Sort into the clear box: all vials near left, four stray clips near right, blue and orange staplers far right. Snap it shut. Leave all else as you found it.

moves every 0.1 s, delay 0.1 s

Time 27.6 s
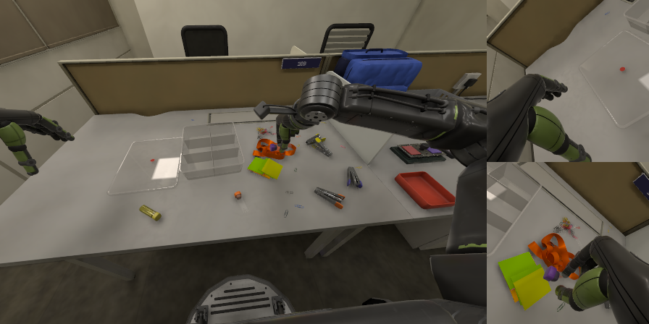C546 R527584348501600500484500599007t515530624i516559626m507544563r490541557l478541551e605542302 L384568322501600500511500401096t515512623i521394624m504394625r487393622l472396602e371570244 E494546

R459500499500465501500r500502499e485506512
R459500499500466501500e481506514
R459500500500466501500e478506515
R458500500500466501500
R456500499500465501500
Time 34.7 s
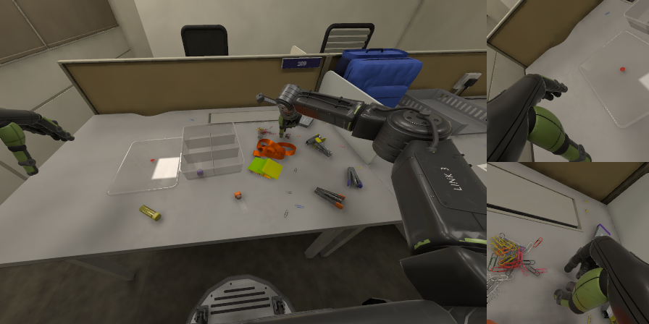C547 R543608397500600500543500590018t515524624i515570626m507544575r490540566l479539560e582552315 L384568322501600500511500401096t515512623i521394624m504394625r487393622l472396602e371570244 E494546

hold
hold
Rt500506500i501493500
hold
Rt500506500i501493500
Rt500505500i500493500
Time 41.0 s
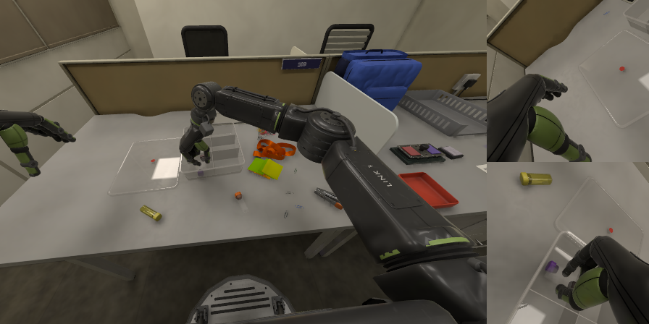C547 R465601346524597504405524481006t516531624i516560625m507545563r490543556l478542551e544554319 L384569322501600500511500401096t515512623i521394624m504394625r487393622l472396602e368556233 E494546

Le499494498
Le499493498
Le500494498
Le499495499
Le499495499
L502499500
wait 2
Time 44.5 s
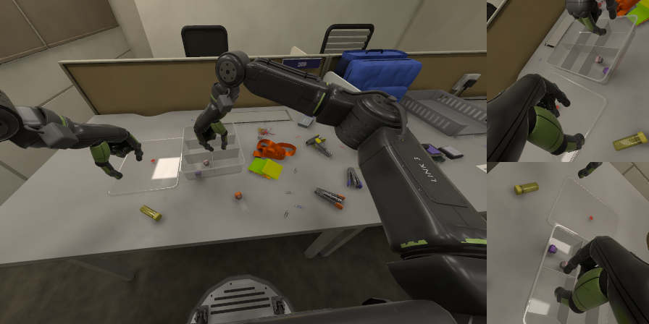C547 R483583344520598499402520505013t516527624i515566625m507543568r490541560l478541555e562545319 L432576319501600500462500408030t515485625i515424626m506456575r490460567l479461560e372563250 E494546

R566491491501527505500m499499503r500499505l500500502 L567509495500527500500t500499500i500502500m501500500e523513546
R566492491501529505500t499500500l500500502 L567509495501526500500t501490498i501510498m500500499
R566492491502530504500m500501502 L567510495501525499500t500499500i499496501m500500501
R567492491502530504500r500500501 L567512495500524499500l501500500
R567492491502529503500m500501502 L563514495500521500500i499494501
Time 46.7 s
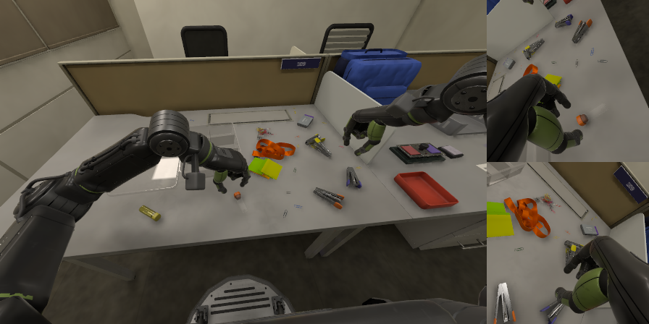C546 R573572334500600500472500596013t515527624i515567625m506544574r490540566l479539560e632551261 L494593316500600500409500459024t515480624i515427626m506456575r490460566l479461559e404577292 E494546

L499499500
hold
hold
Le494488500
Le489475500
L499500499e486469499
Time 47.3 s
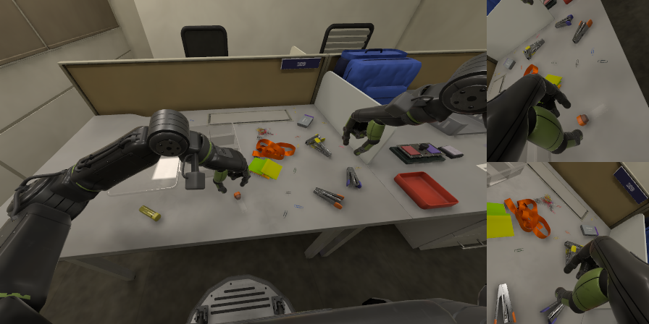C547 R573572334500600500472500596013t515527624i515567625m506544574r490540566l479539560e632551262 L494593317500600500409500459024t515480624i515427626m506456575r490460566l479461559e402572292 E494546

Le489469499
Le490471498
L499499499e493474498
Le497486499
R499499499 L499499499
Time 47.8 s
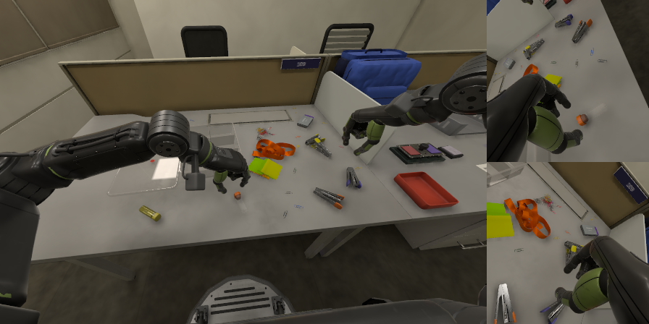C546 R573572334500600500472500596013t515527624i515567625m506544574r490540566l479539560e632550262 L494593317500600501409500459024t515480624i515427626m506456575r490460566l479461559e398559292 E494546

hold
hold
hold
L505507497500499500500
L511516496500498500500
L513523495500498500500
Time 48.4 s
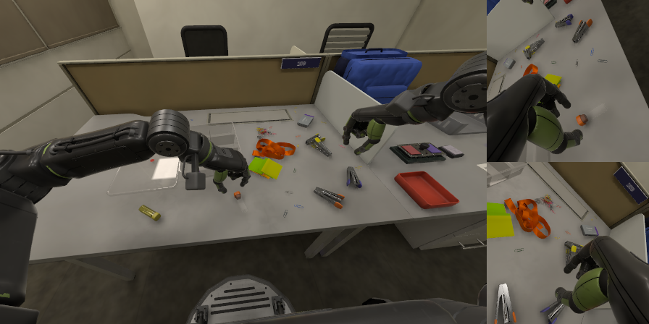C546 R573572334500600500472500596013t515527624i515567625m506544574r490540566l479539560e632551262 L496595316500600500409500458024t515480624i515427626m506456575r490460566l479461559e400560293 E494546

L510524496500498500500
L505521497
L501516499
L499508499
L499502499
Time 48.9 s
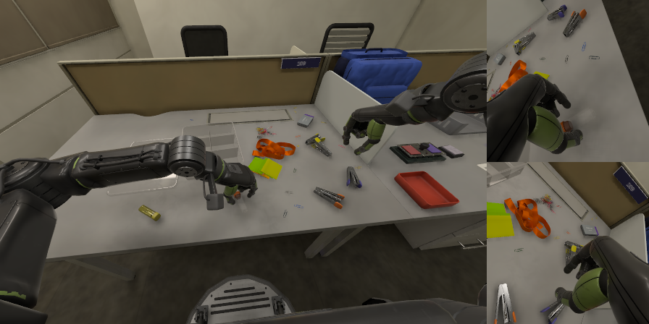C547 R573572334500600500472500596013t515527624i515567625m506544574r490540566l479539560e632551262 L499605315500600500410500456024t515480624i515427626m506456575r490460566l479461559e402565294 E494546

hold
hold
L499500500
L499502500
L499503500
L499504499
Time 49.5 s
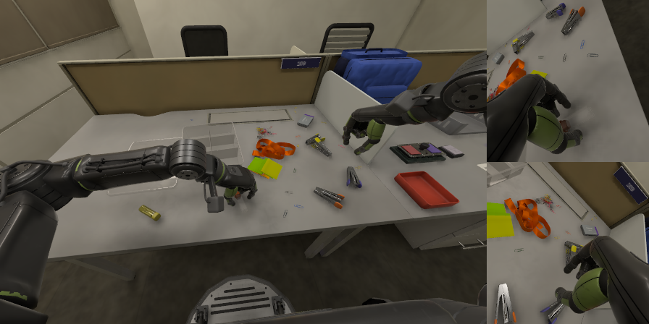C546 R573572334500600500472500596013t515527624i515567625m506544574r490540566l479539560e632551262 L499607315500600500410500456024t515480624i515427626m506456575r490460566l479461559e402566293 E494546

L499504499
L499504499
L499504499
L499499499
hold
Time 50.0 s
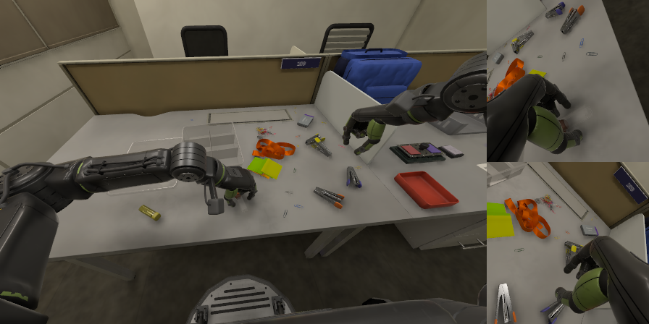C546 R573572334500600500472500596013t515527624i515567625m506544574r490540566l479539560e632551262 L499608315500600500410500456024t515480624i515427626m506456575r490460566l479461559e402567293 E494546

hold
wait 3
Lt500495500i500506500
hold
Lt500495500i500506500
Lt500496500i500506500
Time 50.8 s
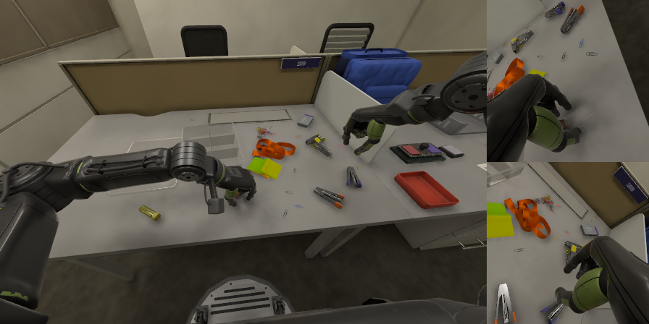C546 R573572334500600500472500596013t515527624i515567625m506544574r490540566l479539560e632551262 L499608315500600500410500456017t515476624i515431626m506456575r490460566l479461559e402567293 E494546

Lt500496500i500506500
Lt500496500i501507500
Lt500496500i501507500
Lt500496500i501507500
Lt500496500i501507499
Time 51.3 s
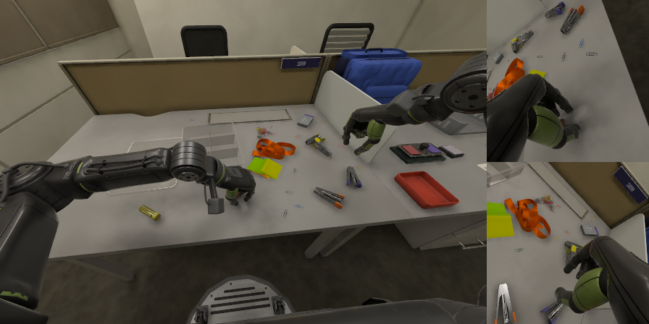C546 R573572334500600500472500596013t515527624i515567625m506544574r490540566l479539560e632551262 L499608315500600500410500456008t515471625i516439627m506456575r490460566l479461559e402567293 E494546

Lt500497499m500500499
Lt500492498i501509497m500500497r500500498l500500499
Lt501488496i502512495r500500497l500500497
L498492500m500500497
L496477502t502486496i502513496m500500497r500500497l501500497
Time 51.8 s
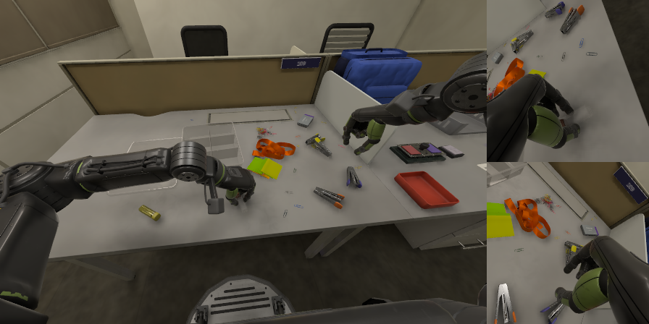C546 R573572334500600500472500596013t515527624i515567625m506544574r490540566l479539560e632551262 L499608315500600500410500456007t515470624i516441626m506456572r490460563l479461557e402567293 E494546

L492461505500502501500m500500497r500500497
L487451509498504504500t501487497m500500497l501499498
L475454518497506506500m500500497r500500497l500500498
L461466528497508507500
L450480536497510508500m500500497r500499497l500500498
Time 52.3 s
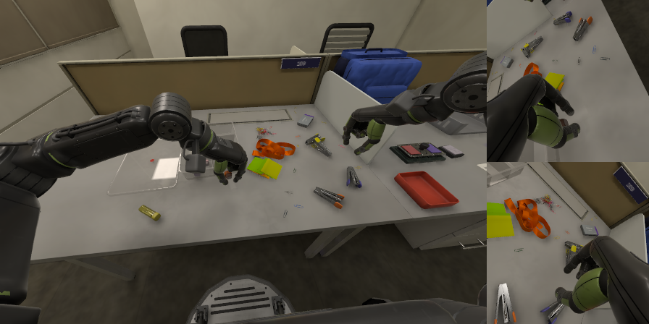C546 R573572334500600500472500596013t515527624i515567625m506544574r490540566l479539560e632551262 L488586323492600497407492464006t515470625i516441626m506456567r491460559l479460554e399554292 E494546

L446492539497510509500
L448501538498509509500m500500497l500499498
L454505533499508507500t502487496r499499499
L462508527499506505500
L471509520500503504500m500499498r499499499l500499499
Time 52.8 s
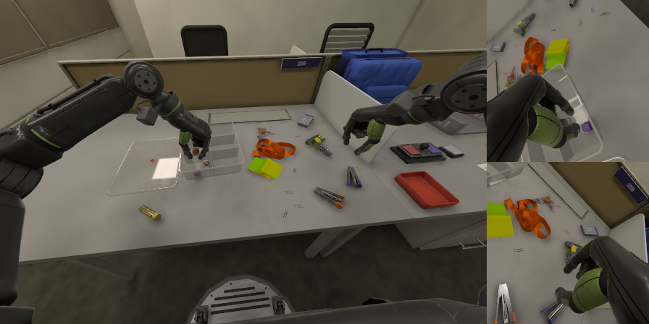C547 R573572334500600500472500596013t515527624i515567625m506544574r490540566l479539560e632551262 L463586340480598495405479479006t515470624i516441626m506456564r490459557l479459551e397553290 E494546

L482508512500502503500e499500499
L492503504e499498499
L498500500e499499499
Le499501499
hold
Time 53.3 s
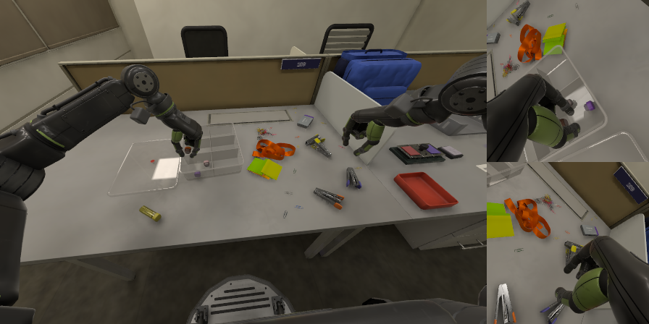C547 R573573334500600500472500596013t515527624i515567625m506544574r490540566l479539560e632551261 L456589344476597495405476481007t515470624i516441626m507455562r490458556l478458551e397554290 E494546

L500506501500500502500
L501518503500499505500
L501525504499499507500
L501525502499499506500
L500517500500500504500
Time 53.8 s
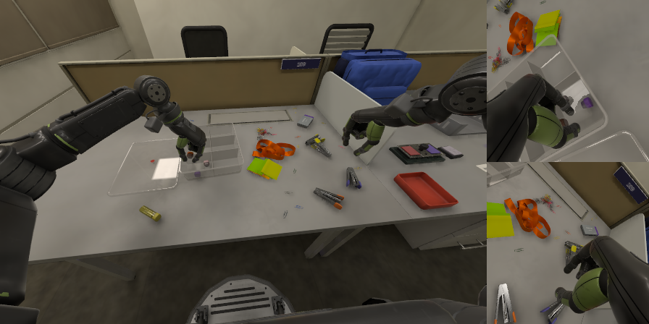C547 R573573334500600500472500596013t515527624i515567625m506544574r490540566l479539560e632551261 L457597346469595493407468481007t515470624i516441626m507455562r490458556l478458551e399556292 E494546

hold
L499500498
hold
hold
Lt501494499i501507498r500499500
Lt500501500i500501500r500500499
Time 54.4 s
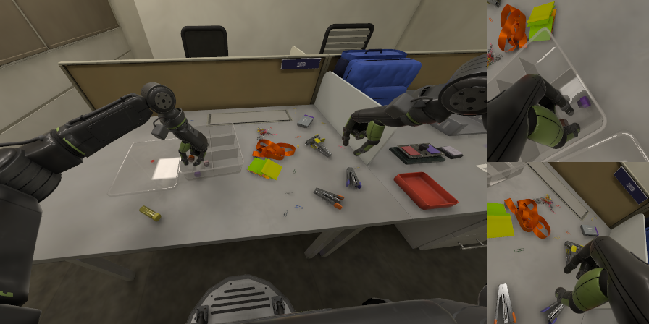C547 R573573334500600500472500596013t515527624i515567625m506544574r490540566l479539560e632551261 L457601346467594494408466481007t515470624i516441626m507455562r490458556l478458551e400558293 E494546

Lt500502500i500498500r500501500
Lt500504500i500496500r500501500
Lt500506500i499491499m500500502r500501502l500501501
Lt500504500m500503504r500501503l500501503
Lt500499500i499496499m500500506r500501507l501502506
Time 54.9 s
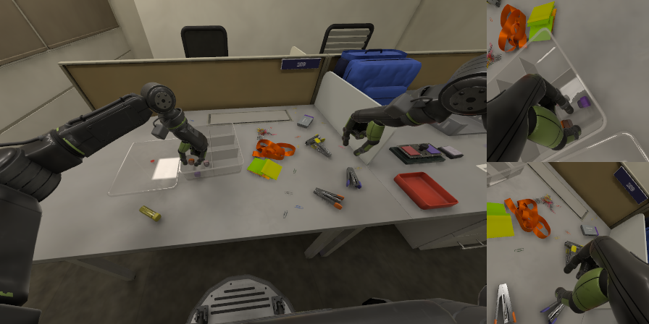C547 R573573334500600500472500596013t515527624i515567625m506544574r490540566l479539560e632551261 L457601346467594494408466481014t515474625i516437626m507455563r490459556l478459551e400558293 E494546

Lm500500506l500500504
L499492499500499500500i500501500m500500506l500500502
L497479497i500501500m500499504r500500502l500500502
Re499500500 L492469491499495498500m500500502r500500502e491485493
L483465481498487494500m500500502r500500502e477485482
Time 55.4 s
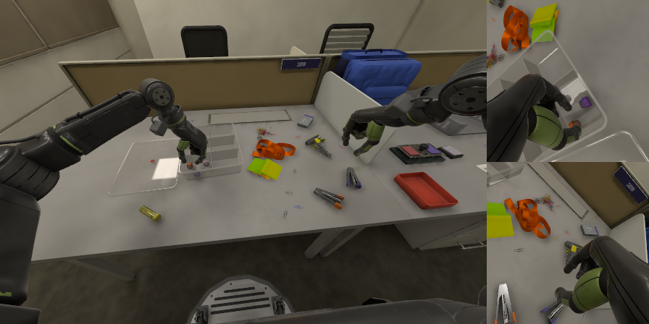C547 R573573334500600500472500596013t515527624i515567625m506544574r490540566l479539560e632551261 L456597345467594493408466480014t515473625i515432625m507456571r490460563l478460556e400556292 E494546

Re500502501 L475471472498480492500r500500502l500500502
L470482467499476490500m500500502
L469493465499475489500l501500501
L469497465500475489500
L470501464500475489500l501501501
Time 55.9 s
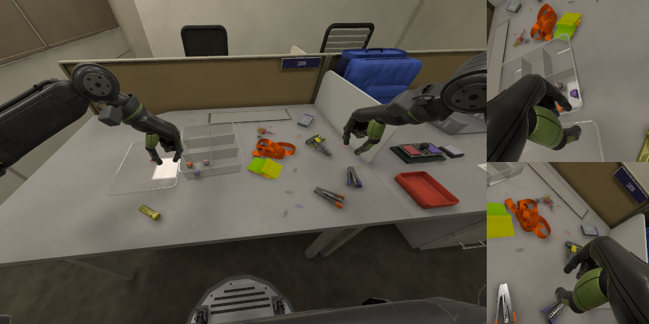C546 R573572334500600500472500596013t515527624i515567625m506544574r490540566l479539560e632550262 L443584329489598482419481444014t515473625i515433625m507456574r490460566l478460559e378554268 E494546

L470503464501475489500
L470507464502477490500
L471513466503479491500
L476517471503483493500
L483517478502489495500
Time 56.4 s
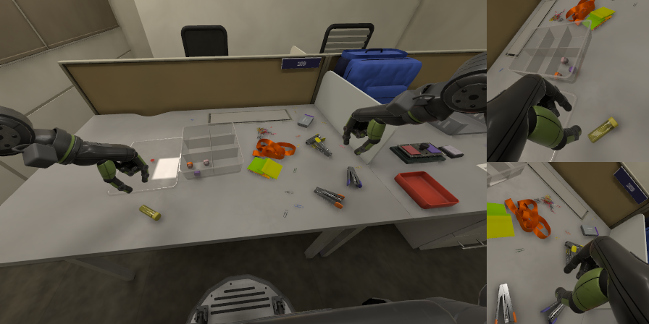C546 R573572334500600500472500596013t515527624i515567625m506544574r490540566l479539560e632550262 L429587312513598487445496416014t515473625i515433625m507456574r490460566l479461560e368555237 E494546

L490512487501494497500
L496505496
L499501500
hold
hold
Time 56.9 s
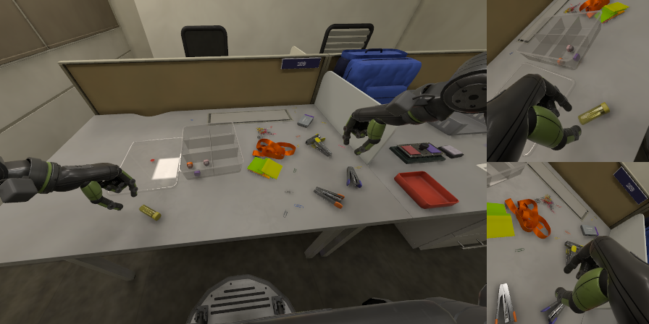C546 R573572334500600500472500596013t515527624i515567625m506544574r490540566l479539560e632550262 L424593306519598491455501411014t515473625i515433625m507456574r490460566l479461560e368554223 E494546

hold
hold
L500500501
hold
L500501501
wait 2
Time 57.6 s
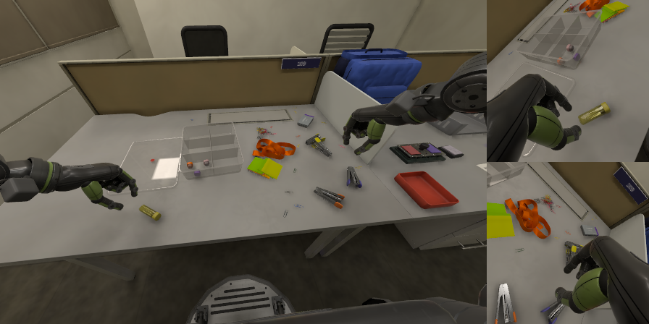C546 R573572334500600500472500596013t515527624i515567625m506544574r490540566l479539560e632550262 L424593306519598491455500411014t515473625i515433625m507456574r490460566l479461560e368554223 E494546

L510506500500499500500t500503500i500498500
L520514499500497500500
L522523499499497500500i500498500
L518527500500498500500
L510525500
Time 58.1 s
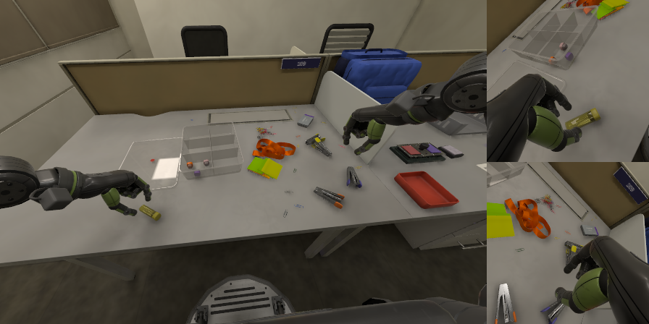C546 R573572334500600500472500596013t515527624i515567625m506544574r490540566l479539560e632550262 L432601306519598491458500409018t515476625i515431625m507456574r490460566l479461560e367555226 E494546

L504519500500499500500
L500510500
hold
L499500500
hold
Lt500493500i500505500
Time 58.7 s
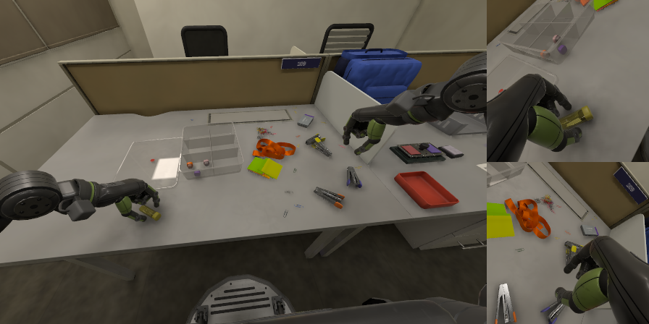C546 R573572334500600500472500596013t515527624i515567625m506544574r490540566l479539560e632550262 L434608306519598491459500409018t515476625i515431625m507456574r490460566l479461560e367556228 E494546

hold
Lt500494500i500505500
Lt500495500i500505500
Lt500495500i500505500
Lt499495500i500505500
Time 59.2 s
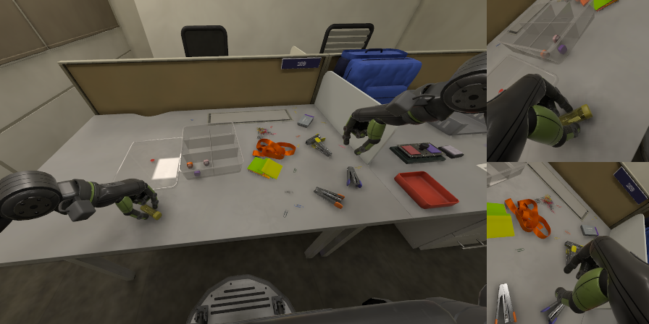C546 R573572334500600500472500596013t515527624i515567625m506544574r490540566l479539560e632550262 L434608306519598491459500409008t515469625i515437626m507456574r490460566l479461560e367556228 E494546

Lt500496499i500504499l500500499
Lt500492497i501508497m500500498r500499498l500499498
Lt501488496i502512496m500500497r500500497l501500497
Li502511496m500500497r500500497l501500497
L501498500t501487496i502512496m500500497r500500497l501500497
L501487502500501500500m500500497r500500497
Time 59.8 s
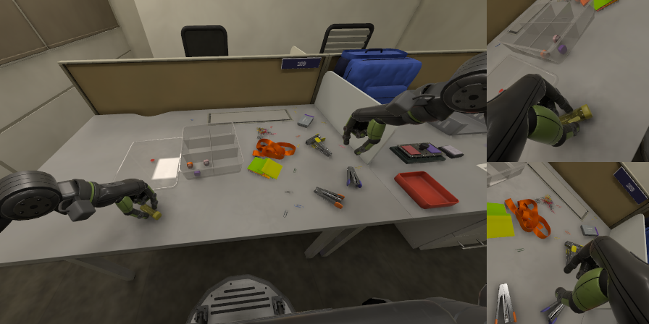C546 R573572334500600500472500596013t515527624i515567625m506544574r490540566l479539560e632550262 L434608306519598491459500409006t515467625i515438625m507456572r490460563l479461557e367556228 E494546

L502474504501503500500i502511497m500500497r500500497l500500498
L504463507501508499500
L508457511501514499500m500500497r500499497l500500498
L516461523502521499500e504500544
L524470535503526498500e510500561
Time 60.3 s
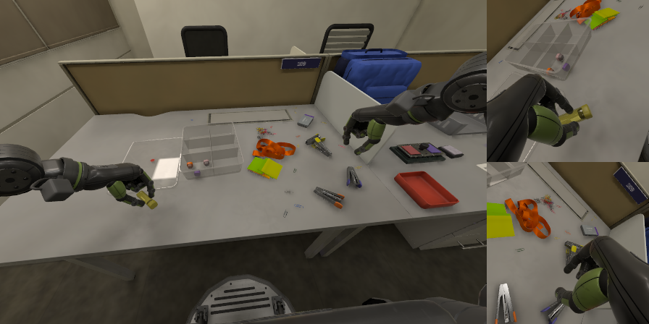C546 R573572334500600500472500596013t515527624i515567625m506544574r490540566l479539560e632550262 L436591310519598490445502416005t515467624i516438626m507456567r490460559l479461553e368556239 E494546

L530482542502528497500t502489497i501513496m500500497r500499498l500499498
L531492544502528497500
L532497545502528497500
L531501544502527497500i502512496m500499498r499499499l500499499
L529505541502522497500
